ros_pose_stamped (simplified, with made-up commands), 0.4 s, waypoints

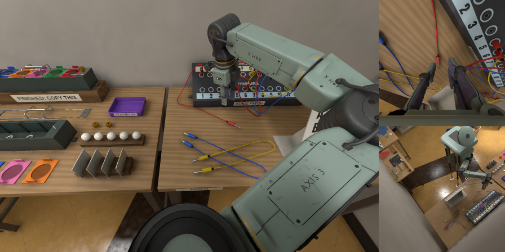R 716 -172 958, 6 -23 -97, 73 -65 21, 28. Base. Head -2 47. Camera 236 -3 1312, 68 -2 -73, -3 -100 0
pose: {position: {x: 0.7161, y: -0.1721, z: 0.9576}, orientation: {x: 0.908, y: 0.401, z: -0.019, w: 0.121}}
gripper: {position: 0.0284}
base: {forward: 0.0000, left: 0.0000, turn_left: 0.000}
head: {pan: -0.034, tilt: 0.820}

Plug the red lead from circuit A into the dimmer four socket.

pose: {position: {x: 0.7071, y: -0.1893, z: 0.8806}, orientation: {x: 0.868, y: 0.375, z: -0.205, w: 0.253}}
